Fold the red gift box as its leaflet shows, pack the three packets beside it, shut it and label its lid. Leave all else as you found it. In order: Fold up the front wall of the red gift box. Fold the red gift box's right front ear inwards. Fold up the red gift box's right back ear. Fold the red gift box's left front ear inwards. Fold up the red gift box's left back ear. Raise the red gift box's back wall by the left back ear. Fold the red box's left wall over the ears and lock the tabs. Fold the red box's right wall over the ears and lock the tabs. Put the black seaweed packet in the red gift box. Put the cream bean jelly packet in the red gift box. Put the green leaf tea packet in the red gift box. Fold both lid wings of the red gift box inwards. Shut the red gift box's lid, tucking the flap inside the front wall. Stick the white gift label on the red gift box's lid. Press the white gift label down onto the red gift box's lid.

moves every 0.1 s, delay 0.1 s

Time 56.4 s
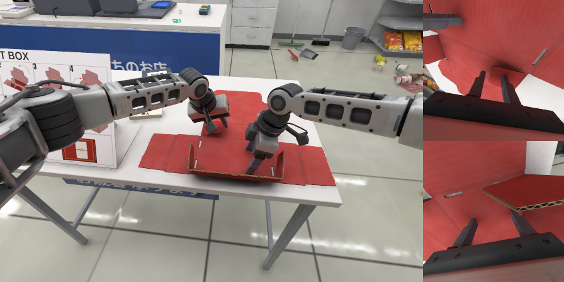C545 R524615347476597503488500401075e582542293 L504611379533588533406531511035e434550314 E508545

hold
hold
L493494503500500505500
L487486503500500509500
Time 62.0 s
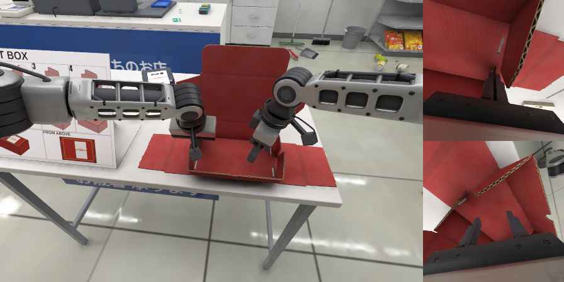C545 R527601344485598516441504419056e589530290 L487610358504592538401500511002e420541312 E508545

R512478494504531501500e514484491
R513481494505530502497e514485490
R513483495506530503500
R514487494506530503497
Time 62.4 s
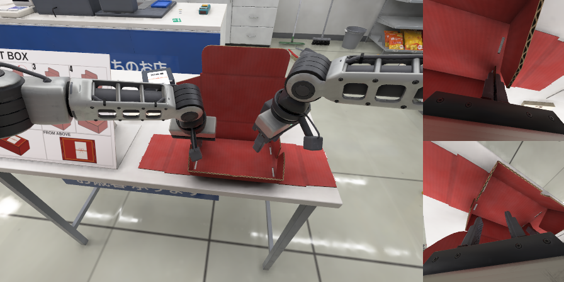C545 R532592342492595529412507453049e595523286 L487610358504592538401500511002e420541312 E508545

R515492495507530504500
R516498495508529505500
R516503496509528506500
R516506496509526506500e509505493
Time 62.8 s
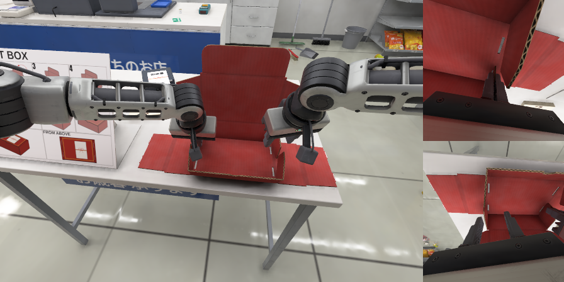C545 R538590340500592540401504489046e598523283 L487610358504592538401500511002e420541312 E508545

R511505497506517504500
hold
hold
R500501501500500500500
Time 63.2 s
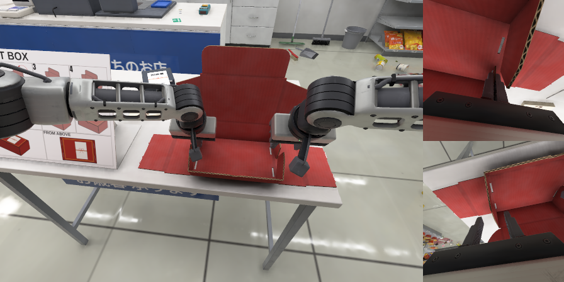C545 R542592339504589546400500510046e601525281 L487610358504592538401500511002e420541312 E508545

hold
R500504501
R500519504
R501535507500501500496
R502544508500502500500e491521507
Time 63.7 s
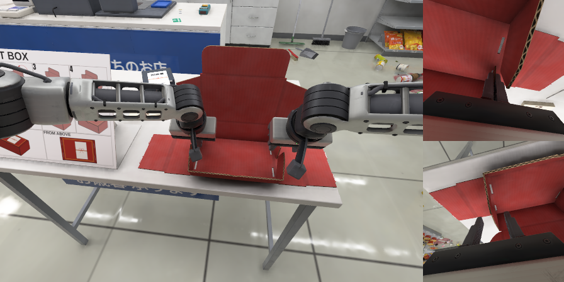C545 R542597340504589546400500510045e601526281 L487610358504592538401500511002e420541312 E508545

R501542508
R500531506500501500500
R500519505500500500494
R500510507500500500500
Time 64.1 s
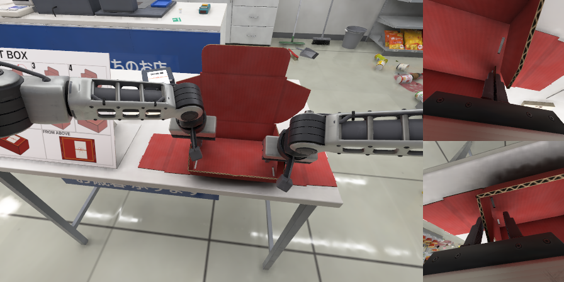C545 R542612343505589546401500512036e597534284 L487609358504592538401500511002e419541312 E508545

R500506509500500500496
R501507510
R501508510500500500497
R501509509
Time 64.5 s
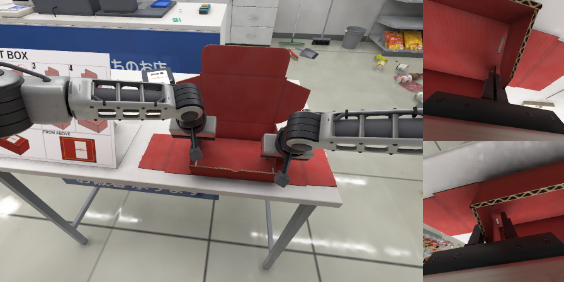C545 R542613348505589546401499512029e595536286 L487610358504592538401500511002e420541312 E508545

R500509508500500500491
R500510508
R500510508501500499480
hold
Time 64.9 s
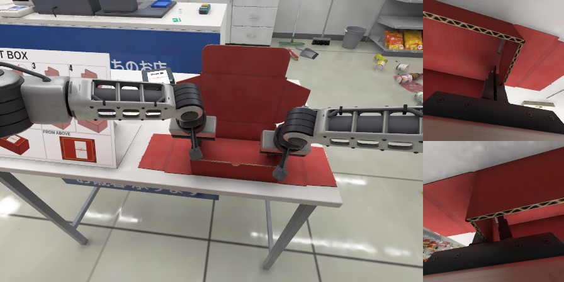C545 R543614351505589545401499512006e594537287 L487610358504592538401500511002e420541312 E508545

R501508502 L501503499
R501511501
R501515501
hold
R501516501
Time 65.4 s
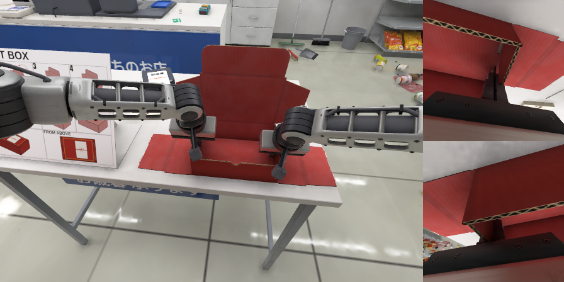C545 R542615352505589545401500512003e593538288 L487610358504592538401500511002e420541312 E508545

hold
hold
L501503500499501500516
hold
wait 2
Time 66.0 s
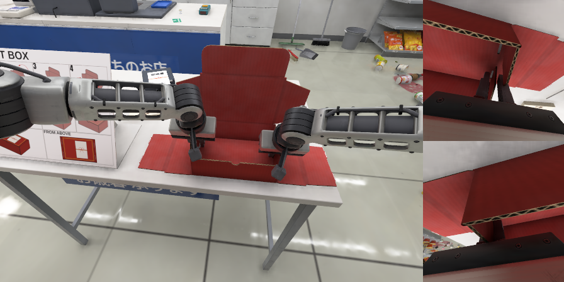C545 R542615352505589545401500512003e593538288 L487610358504592538401500512018e420541312 E508545

L501492500498500500500
L500473498497500500500
L497460499496500500500
L493459500494500501500
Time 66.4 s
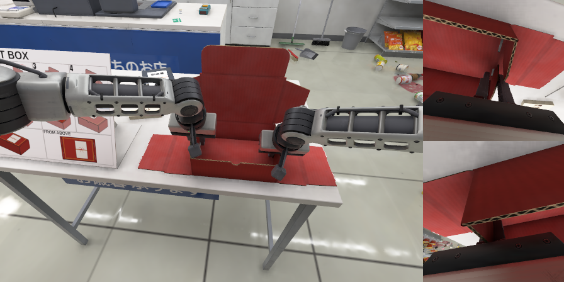C545 R542615352505589545401500511003e593538288 L487602357505593535401500512018e418537312 E508545

L482471502493500501503e489483497
L465488505492500501500e478488492
Re499505500 L454508508492500500530
L455526508493500500500
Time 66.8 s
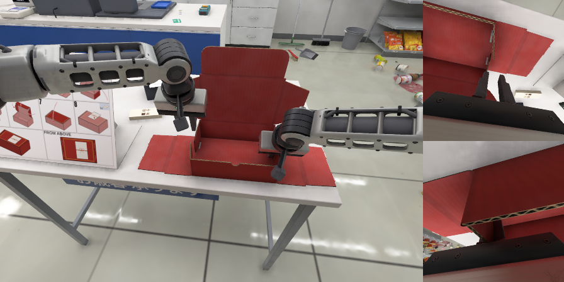C545 R542614352505589545401500512003e593537288 L476592358503597526401500512036e410532309 E508545

L463537507496500499531
L471543504498500498500
L479540504499500498530
L488532502
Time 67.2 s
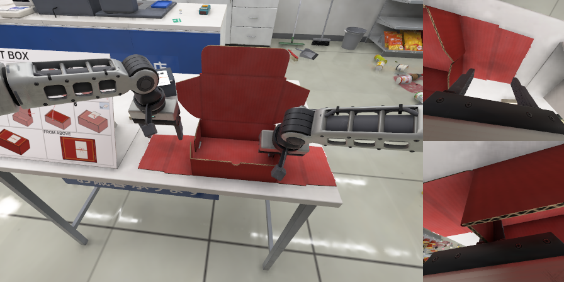C545 R542615352505589545401500511003e593537288 L462605360505598521401503512081e404538305 E508545

L495524501
L499520501
L501515501
L504511501
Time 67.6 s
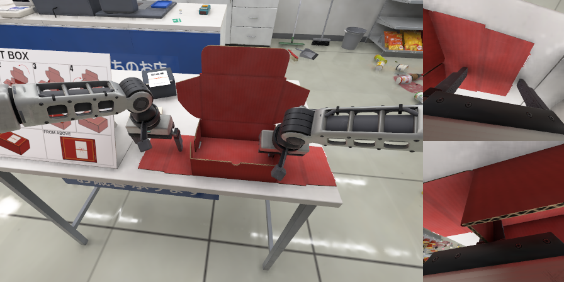C545 R542615352505589545401500512003e592537289 L459616360505598521401503512110e403543305 E508545

L505511500499500499473
hold
hold
hold
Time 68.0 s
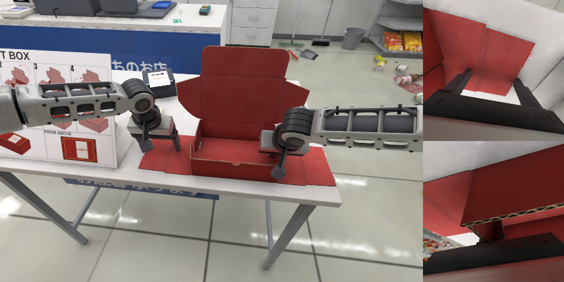C545 R543615352505589545401500512003e593537288 L458616360505598521401503511087e403543305 E508545

hold
hold
hold
L508510499499501499506
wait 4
L508507499500501508500
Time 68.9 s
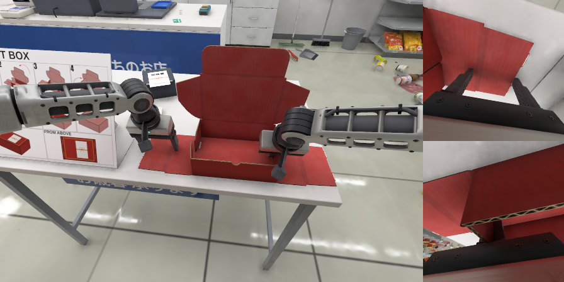C545 R543615352505589545401500512003e593537288 L458616360505598521401503511087e403543305 E508545

L509503499501501516500
L510501499502501521500
L511501499501501521500e535494517
L512502499501501521500e538495516
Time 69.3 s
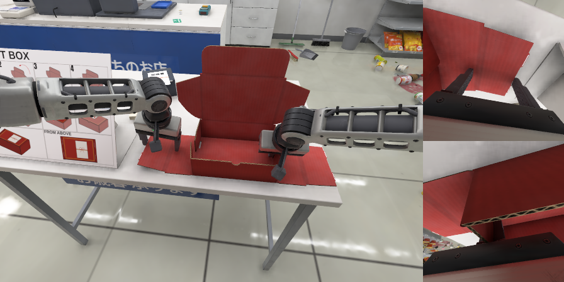C545 R543615352505589545401500512003e593537288 L459613360482595524403479511086e410541309 E508545

L512502499501501521490e540498514
L513503499502501520500
L513505499501501517521
L508509499499501504500
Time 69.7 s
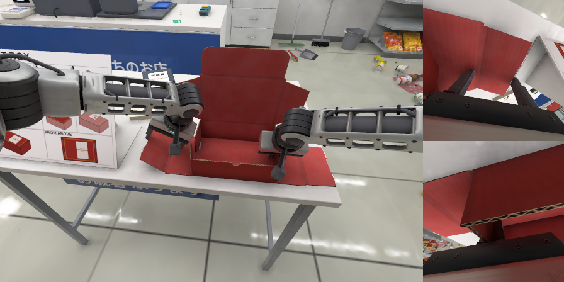C545 R542615352505589545401500512003e593538289 L460610360450582527416446508084e428539315 E508545

L504513500498501489521
L505520499497502478500
L506523499496501473507
L507523499496501472500
